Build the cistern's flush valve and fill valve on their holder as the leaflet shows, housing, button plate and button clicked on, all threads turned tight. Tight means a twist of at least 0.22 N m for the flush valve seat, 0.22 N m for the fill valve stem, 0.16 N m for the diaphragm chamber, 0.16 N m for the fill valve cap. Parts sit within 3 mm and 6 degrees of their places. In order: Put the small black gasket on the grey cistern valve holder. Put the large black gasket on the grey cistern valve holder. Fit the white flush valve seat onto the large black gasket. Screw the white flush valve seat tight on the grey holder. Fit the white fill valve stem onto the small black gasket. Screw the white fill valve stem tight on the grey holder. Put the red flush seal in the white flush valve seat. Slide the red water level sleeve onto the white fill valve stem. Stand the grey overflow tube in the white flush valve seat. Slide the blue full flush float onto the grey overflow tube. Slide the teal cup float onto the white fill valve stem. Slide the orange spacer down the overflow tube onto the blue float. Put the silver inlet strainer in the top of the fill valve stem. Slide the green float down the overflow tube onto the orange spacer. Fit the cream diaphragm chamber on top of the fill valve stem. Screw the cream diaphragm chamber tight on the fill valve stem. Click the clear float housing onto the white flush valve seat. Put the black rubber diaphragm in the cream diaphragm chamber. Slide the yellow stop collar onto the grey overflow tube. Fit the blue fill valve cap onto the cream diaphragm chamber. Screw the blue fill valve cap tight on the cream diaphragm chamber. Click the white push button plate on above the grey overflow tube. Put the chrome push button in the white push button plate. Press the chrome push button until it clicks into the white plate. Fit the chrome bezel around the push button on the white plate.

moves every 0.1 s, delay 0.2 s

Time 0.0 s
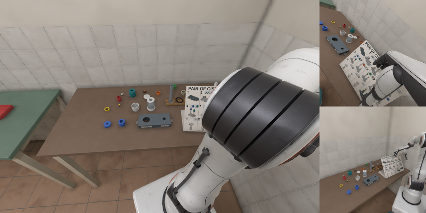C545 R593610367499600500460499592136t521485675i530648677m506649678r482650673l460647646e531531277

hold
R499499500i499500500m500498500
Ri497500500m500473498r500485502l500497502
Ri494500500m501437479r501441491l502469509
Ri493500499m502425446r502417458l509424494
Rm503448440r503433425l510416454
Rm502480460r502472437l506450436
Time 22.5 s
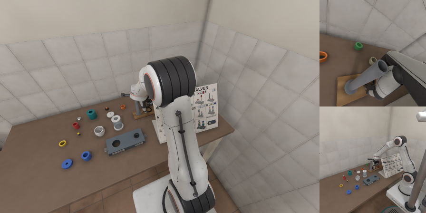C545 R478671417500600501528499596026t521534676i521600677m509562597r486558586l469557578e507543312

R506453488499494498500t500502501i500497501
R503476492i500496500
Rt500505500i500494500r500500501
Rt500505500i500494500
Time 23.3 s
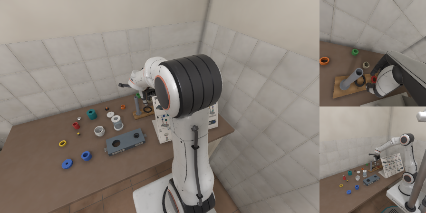C545 R479652413502600500522500598016t522540677i522591678m509562606r486557594l470555585e513536299

Rt500504500i501493500
Rt500505500i501494500
Rt500505500i501493500
Rt500505500i501494500
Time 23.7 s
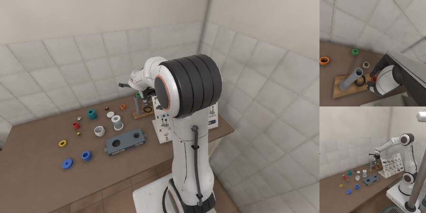C545 R479652413502600500522500598006t521545677i522583679m509562606r486557594l470555585e513536299

Rt500505500i501493500
Rt500505500
Rt500504500
Rt500498501i499507501
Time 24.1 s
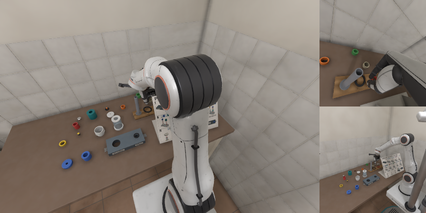C545 R479652413502600500522500598000t521551677i524575679m509562606r486557594l470555585e513536299

Rt499478504i498522504
Rt500455503i497553502
Rt501452500i499555499
Rt501455495i500545494
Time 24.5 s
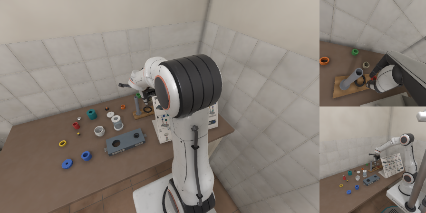C545 R479652413502600500522500598016t521539680i522591682m509562606r486557594l470555585e513536299

Rt500473495i500524495
Ri500511497
Rt500496499
hold
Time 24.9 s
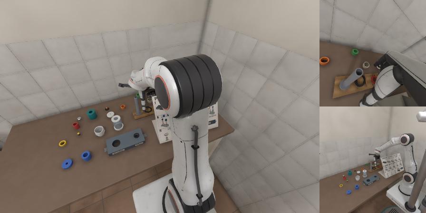C545 R479652413502600500522500598096t521487676i521646677m509562606r486557594l470555585e513536299

Rt500499500
hold
R501498499
R501496499
R501494499
R500494499
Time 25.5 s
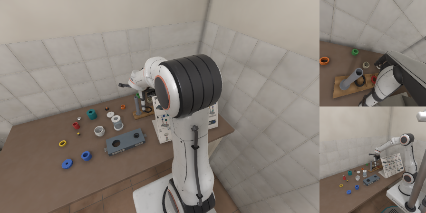C545 R479651413502600500522500598100t521484675i521648676m509562606r486557594l470555585e513536299

R500494499
R500494500
R500495499
R500496498500501500500t500507502i500492502
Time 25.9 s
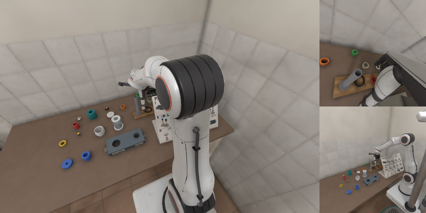C545 R479649413502600500522500598100t521484675i521648676m509562606r486557594l470555585e514536298

R499500498t500513502i500486502
R498504498500501501500t500516501i500484501
R498507498500501501500t500511500i500488500
R498506498500502500500t500509500i500489500
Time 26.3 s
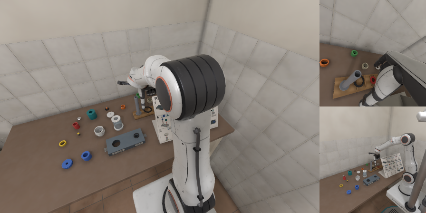C545 R479648413502600500523499597088t522491677i521639678m509562606r486557594l470555585e514535297

R498506498t500511500i500488500
R499507498500501501500t500511500i500489500
R499508498500501501500t500509500i500489496
R499508498t500509500i500488488
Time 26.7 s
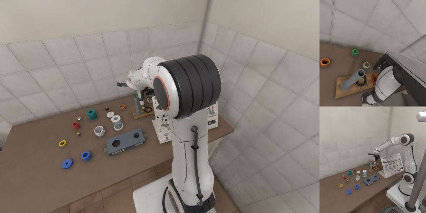C545 R478651412502600500525500597064t522507677i521622678m509562606r486557594l470555585e513536299

R498509498501501500500t500509496i502488481
R499509498t500509491i502489484
R499508498500501500500t501510482i502490491
R499508498500501501500i501490498
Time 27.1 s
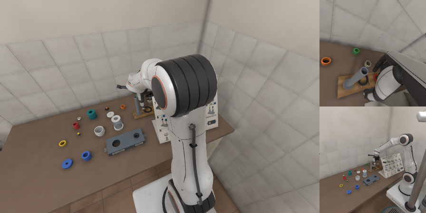C545 R477655412501600500526500596042t522520676i522604665m509562606r486557594l470555585e512537300

R499508498500501501500t500504490i501489500
R499508498t501507494i501495500
R499508498500501500500t502511497i501495500
R500507498
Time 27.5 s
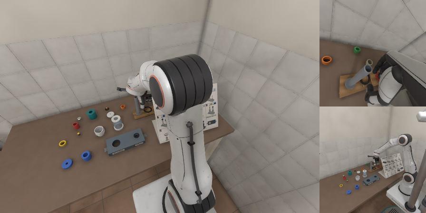C545 R476659411500600500528500596025t523530658i524591657m509562606r486557594l470555585e511537302

R500506499t501507500
R500506499t500501499
R500507499i500497499m500500498r500500498l500501498
R500507499500501500500t500499500i500500499m500499500r500501500l500501500
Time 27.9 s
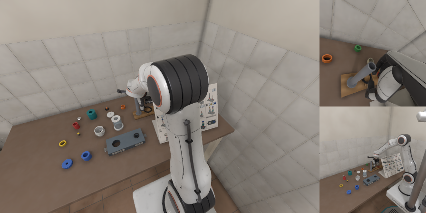C545 R475663411500600500529500596012t525541655i525586657m509562606r486557594l470555585e509538304

R500506499t500505500r500500501
R500505499t500503500i500499500m499500500r500500501l501500500
R501505499t500502499i500498500m500500496r500500497l501500497
R501505499t499500500i500501500m500501500r500500499l501500500
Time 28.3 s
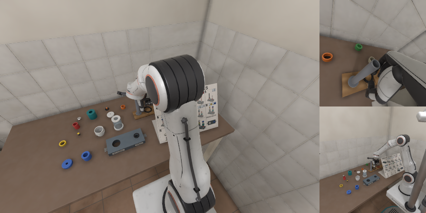C545 R475666411500600500529500596010t525542655i525586656m509561605r486557594l469556585e508539305

R501504499t500503500i500499500m500500499r500500499l500500499
R500504499i499501501m500500502r500500502l500500502
R500504499
R501504499i500501500m500500502
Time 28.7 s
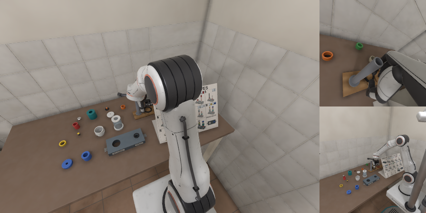C545 R475668411500600500529500596007t524545654i526585656m509562604r486557593l470556584e508540306

R501503499
R501503499
R501503499
R501503499
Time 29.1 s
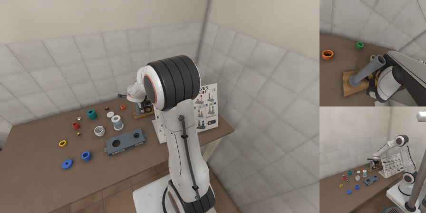C545 R475670411500600500529500596005t525547654i525586657m509562605r486557594l470556585e507540307

R501502499
R501502499
hold
hold
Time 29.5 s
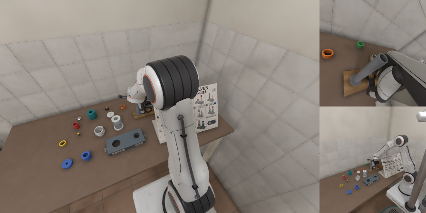C545 R475672411500600500529500596005t525548654i525586657m509562605r486557594l470556585e507541308

hold
R501500500
R501502500500501501500
R501504499
R501505499501500501500
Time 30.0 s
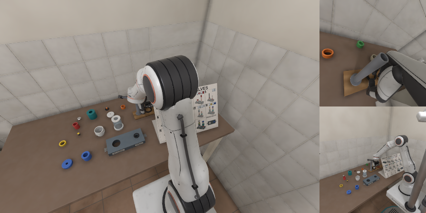C545 R475672411500600500529500596005t525548654i525586657m509562605r486557594l470556585e507541309

R501505499
R501505499
R501504500
R501505499
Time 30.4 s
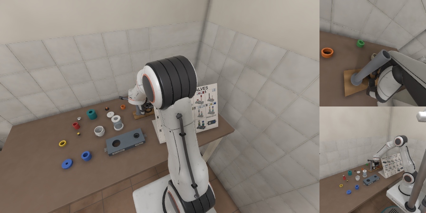C545 R475675411499600501530500595005t525548654i525586657m509562606r486557594l470556585e506542310

R501505499
R501505499
R500504500
R500505499
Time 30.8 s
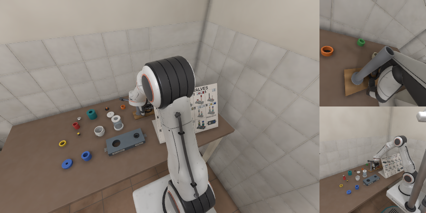C545 R475677411499600501530500595005t525548654i525586657m509562606r486557594l470556585e506542311

R500504499
R501502499
hold
hold
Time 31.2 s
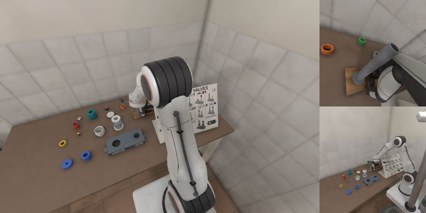C545 R475680411499600501530500595005t525548654i525586657m509562606r486557594l470556585e505543312

Rt500505500i500495500
hold
Ri501495500
Rt500503500i501495500
Ri501495500
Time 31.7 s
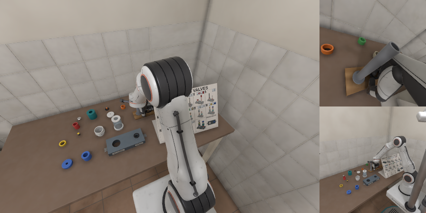C545 R475680411499600501530500595000t525551654i525583657m509562605r486557594l470556585e505543312

Rt500503500i500495500
Rt500503500i500495500
Rt500500499i500499499r500500499l500500499
Rt501503498i501497497m500500496r500500496l501500497
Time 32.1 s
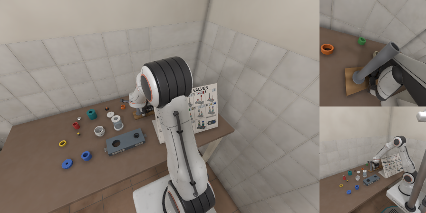C545 R475680411499600501530500595000t524554655i526577657m509562605r486557594l470556585e505543312

Rm500499495l501500496
Rt501504498i501496498m500500495r500500496l501501496
Rm500500495r500500496l501501496
Rm500500495r500500496
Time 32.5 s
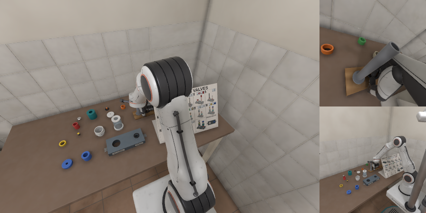C545 R475680411499600501530500595000t524554654i527577657m509561602r486557591l470556582e505543312

Ri500496498m500500496r500501496l500501497
Rm500500496r500501496l500501497
R501490499
R501474500m500501497r499501497l500501498
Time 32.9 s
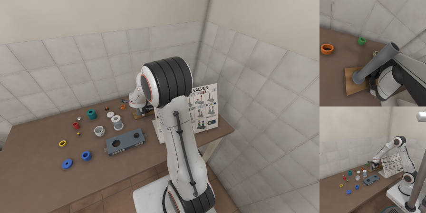C545 R475680411499600501530500595000t524554654i527577657m509561596r486557586l470557577e505543312

R502455499
R503442497500500499500m500501499r499502498
R504435493
R506434489499500498500
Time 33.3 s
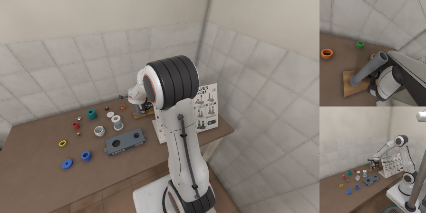C545 R476670411499600501530499595000t524554654i526577657m509562592r486558582l469559575e508540307

R505436481498500498500
R502439472498500498500
R495446462498500497500
R486457453497500497500
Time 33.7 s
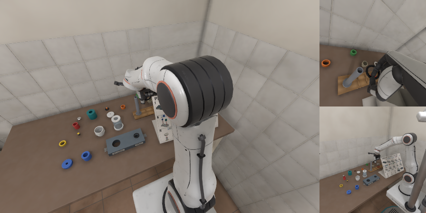C545 R477643406501600501530499595000t524554654i526577657m509563592r485560581l469559574e516534291

R477470446497500497500
R470485444497500497500
R464497445497500497500
R460507445
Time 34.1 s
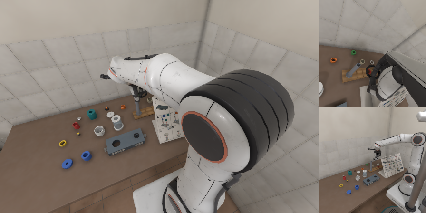C545 R472624387504600500530498595000t524554654i526577657m509563592r485560581l469559574e524531275

R460516448497500498500
R461523451497499498500
R462532455
R464539458497500499500
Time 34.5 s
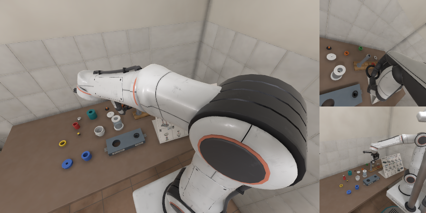C545 R456625364508600500531498595000t524554654i526577657m509563592r485560581l469559574e525531273

R469546464
R473554470498500500500
R480557478
R488555486
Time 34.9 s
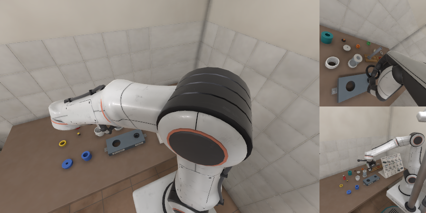C545 R441641346511599498530498595000t524554654i526577657m509563592r485560581l469559574e514532278

R495548492498500501500
R499539496
R501524499
R502510500
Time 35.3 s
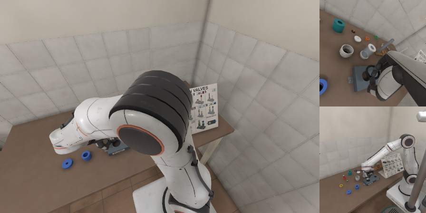C545 R435665339512599497531499595000t524554654i526577657m509563592r485560581l469559574e498536282

hold
hold
hold
hold
